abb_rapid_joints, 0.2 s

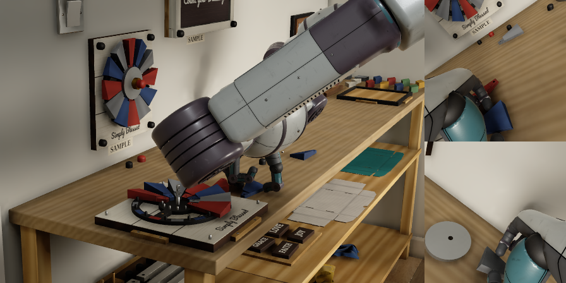R joints 100 40 -112 65 87 -21 11, 912 -288 25, 7 3 -100, 93 35 7, 16, tips 25 32 134, 26 82 136, 9 56 79. L joints 62 39 -80 123 15 -98 97, 531 75 2, -4 0 -100, -94 -35 3, 28, tips 24 -25 134, 25 -91 135, 9 -55 93. Torso joints 510. Base. Camera -402 1255 531, 65 -72 -27, -74 -67 2
T_ROB_R: MoveAbsJ [99.7,39.6,-112.4,65.2,87.5,-20.6,11.3], vmax, fine, tool0;
T_ROB_R: g_MoveTo 16.1;
T_ROB_R: Set_thumb [24.9,32.3,133.8];
T_ROB_R: Set_index [25.6,81.8,136.1];
T_ROB_R: Set_middle [9.0,55.8,78.9];
T_ROB_L: MoveAbsJ [62.3,39.0,-80.2,123.1,14.7,-98.4,97.4], vmax, fine, tool0;
T_ROB_L: g_MoveTo 27.8;
T_ROB_L: Set_thumb [24.4,-24.8,133.6];
T_ROB_L: Set_index [24.8,-91.1,134.8];
T_ROB_L: Set_middle [8.9,-54.8,92.7];
Set_torso [510.2];
Set_base [0.0,0.0,0.0];

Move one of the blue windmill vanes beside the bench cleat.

T_ROB_R: MoveAbsJ [99.7,39.6,-112.4,65.1,87.5,-20.6,11.2], vmax, fine, tool0;
T_ROB_R: g_MoveTo 0.9;
T_ROB_R: Set_thumb [25.9,48.3,128.8];
T_ROB_R: Set_index [29.2,62.9,125.3];
T_ROB_R: Set_middle [9.0,55.9,79.0];
T_ROB_L: MoveAbsJ [62.1,39.0,-80.2,123.1,14.4,-98.2,97.5], vmax, fine, tool0;
T_ROB_L: g_MoveTo 27.6;
T_ROB_L: Set_thumb [24.5,-24.7,133.6];
T_ROB_L: Set_index [24.8,-91.1,134.7];
T_ROB_L: Set_middle [8.9,-54.8,92.8];
Set_base [0.0,0.1,0.0];
